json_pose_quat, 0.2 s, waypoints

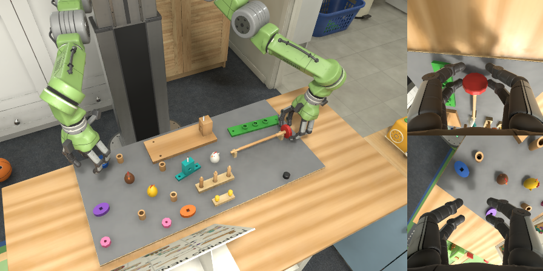R 504 -295 129, 0 0 -100, 73 68 0, 43, tips 18 -29 146, 18 30 146, -18 29 147, -18 -29 147. L 577 377 37, -10 -23 -97, 99 1 -11, 36, tips 18 26 147, 18 -26 146, -18 -31 147, -18 31 147. Base. Camera 1131 -249 869, -59 30 -75, 43 90 2
{"right": {"position": [0.504, -0.295, 0.129], "rotation": [0.002, -0.399, -0.917, 0.000], "gripper": 0.043, "thumb": [0.018, -0.029, 0.146], "index": [0.018, 0.030, 0.146], "middle": [-0.018, 0.029, 0.147], "ring": [-0.018, -0.029, 0.147]}, "left": {"position": [0.577, 0.377, 0.037], "rotation": [0.042, 0.692, 0.711, -0.119], "gripper": 0.036, "thumb": [0.018, 0.026, 0.147], "index": [0.018, -0.026, 0.146], "middle": [-0.018, -0.031, 0.147], "ring": [-0.018, 0.031, 0.147]}, "base": [0.000, 0.000, 0.000]}

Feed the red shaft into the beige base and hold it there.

{"right": {"position": [0.519, -0.272, 0.123], "rotation": [-0.021, -0.411, -0.911, 0.010], "gripper": 0.034, "thumb": [0.018, -0.025, 0.146], "index": [0.018, 0.025, 0.146], "middle": [-0.018, 0.024, 0.147], "ring": [-0.018, -0.024, 0.147]}, "left": {"position": [0.574, 0.376, 0.050], "rotation": [0.042, 0.693, 0.710, -0.118], "index": [0.018, -0.026, 0.147], "middle": [-0.018, -0.008, 0.140], "ring": [-0.018, 0.007, 0.140]}}
